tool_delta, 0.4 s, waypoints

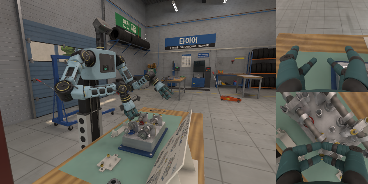R -32 319 840, 29 94 16, 47 0 -88, 0, tips 19 -7 108, 19 7 108, -19 10 109, -19 -10 109. L 238 218 1059, 66 71 -26, -38 2 -92, 112, tips 19 66 131, 19 -66 131, -19 -22 132, -19 23 131. Base. Camera 463, 0 17 99, 100 1 0

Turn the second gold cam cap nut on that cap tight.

R488522497457501620500t500505497i500493495m500491493r500510493 L500500500500500500500t500500499i500500500m500500500r500500500 B500500500
